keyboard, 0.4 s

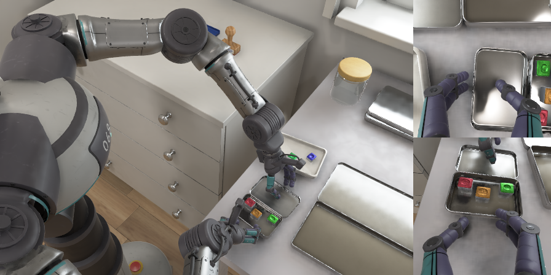R 75 698 359, 47 71 53, 83 -14 -54, 30, tips 0 -21 96, 8 20 97, -8 20 97. L 162 698 449, 32 91 -28, -66 0 -75, 30, tips 0 21 96, 8 -20 97, -8 -20 97. Camera 713, 0 76 65, 100 0 0

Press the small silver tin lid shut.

R> d1 w1 x1 L> a7 r5 s8 x1
